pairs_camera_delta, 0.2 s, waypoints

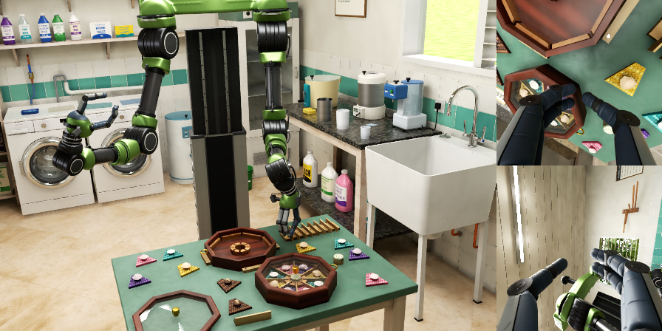R -431 -192 1541, 81 -57 -11, 57 74 34, 34, tips 0 -26 145, 12 25 146, -12 25 146. L 147 239 1793, -3 100 7, 69 -3 73, 9, tips 0 13 144, 12 -13 146, -12 -13 146. Base. Camera 1747, -4 -94 -33

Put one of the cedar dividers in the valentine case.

R: position x=+3 y=+69 z=-1 rotation rx=+15.5 ry=+7.6 rz=-2.6 grip=+2 thumb thumb_x=+0 thumb_y=-1 thumb_z=+0 index index_x=+0 index_y=+1 index_z=+0 middle middle_x=+0 middle_y=+1 middle_z=+0 | L: position x=-2 y=-7 z=+46 rotation rx=+3.9 ry=+7.6 rz=+0.5 grip=-9 thumb thumb_x=+0 thumb_y=-1 thumb_z=+0 index index_x=+0 index_y=+1 index_z=+0 middle middle_x=+0 middle_y=+1 middle_z=+0 | base forward=+0 left=+0 turn_left=+0.0
